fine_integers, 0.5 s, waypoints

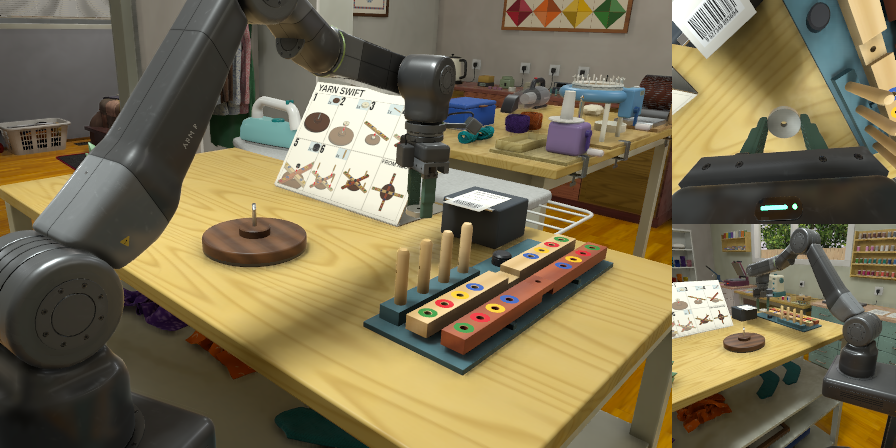R 651 -236 1088, 0 0 -100, -77 -63 0, 46. Base. Camera -309 -486 1399, 87 37 -33, 40 -92 2
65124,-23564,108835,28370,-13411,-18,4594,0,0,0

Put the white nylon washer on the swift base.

63474,-7238,110869,31068,-4733,-75,3714,1,-3,0
